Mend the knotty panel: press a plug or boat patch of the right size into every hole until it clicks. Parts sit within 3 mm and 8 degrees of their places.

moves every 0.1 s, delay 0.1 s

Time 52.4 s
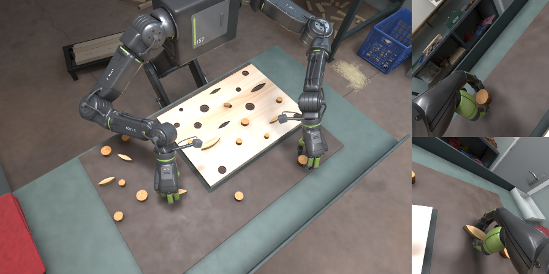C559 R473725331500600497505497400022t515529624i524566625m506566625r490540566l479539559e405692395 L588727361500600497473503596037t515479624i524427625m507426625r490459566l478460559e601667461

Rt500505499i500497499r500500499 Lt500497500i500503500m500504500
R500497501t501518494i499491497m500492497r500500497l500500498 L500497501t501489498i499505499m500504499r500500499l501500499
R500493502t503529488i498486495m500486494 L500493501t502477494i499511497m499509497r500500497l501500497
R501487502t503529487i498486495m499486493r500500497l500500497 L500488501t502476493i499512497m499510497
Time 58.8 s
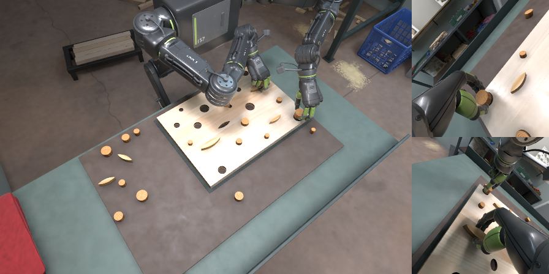C559 R556720445501600497558497418023t516529624i523567625m506567625r490543556l478542551e512670397 L592718407500600497473503596032t515477624i524430625m506430625r490458557l478458552e620661501

R501479497497500497500t499496500i500501500m500502500r500498502l500499502e504485501 L500503499t501491498i499505499m500503499r500500501
R505486492496500497500r500497504l500499503 L499503499t501489498m500504499r500499499l500500499
R508498487496500497500i500500501r500498506l501498505 L498504500t501492499i499504500m500503500
R505507491t500499500i500501500l500499503e495509496 L498503500t500498500i500501500m500501500r500501500l501500500
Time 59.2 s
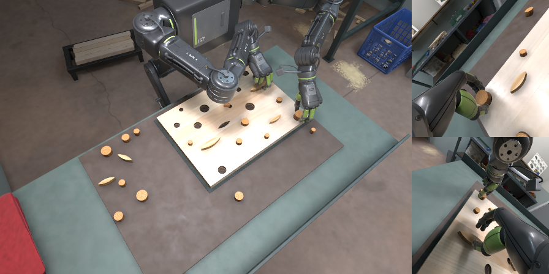C559 R559715441505599491557490419029t515525624i524569626m506569625r490540561l478540555e512665396 L592721407500600497473503596032t515477624i524430626m506430625r490457557l478459552e619662500

R501511497500500499500t500499500l501498503e495518499 L499501500t500502500i500499500m500499500r500501501l500500501
R498513499r500500502l501499503e495519500 Lt500504500i500497500m500497500l500500501
R498517499r500500502e496517501 L500496500t500506500i500494500m500494500
Rr500500502e498512502 L500487499498500499500r500500503l500500502
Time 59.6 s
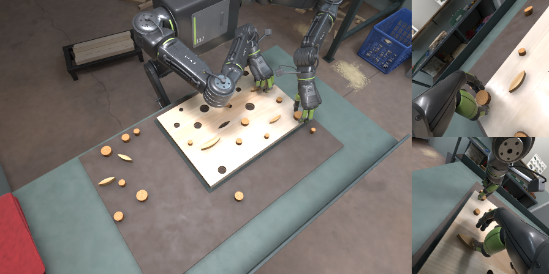C559 R559717441506600493557490419027t514527623i524569625m506569625r490540564l479539558e510671396 L591720407500600497473503596040t515481624i524426626m506426625r490458558l478459553e619662500

R499513498t501496502r500500502l500500501 L502481495496500499500r500500504l500500503
R499503497t501494503 L505488485496500499500t500501500r500500504l501502505
R499493495t501493503e502487498 L507498479497500499500r500500503l501502503
R497490486t501493502e496483490 L504507485498500499500l501501503
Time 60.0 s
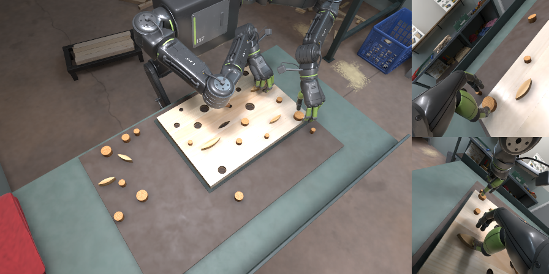C559 R559716441505600492557491419030t515524625i524570625m506569625r490540566l479539559e510670395 L594716402501600492473508596045t515484624i524423626m506423625r490459563l479461558e619661499

R492491476499499499500t500493500i500505500m500505500 L500510496r500500502
R488495465500498500500t500497499e474482470 L496512501
R486497455500498500500e466475466 L497516501r500501501
R487498451501498500500i500501500e459481467 L500516501r500501501
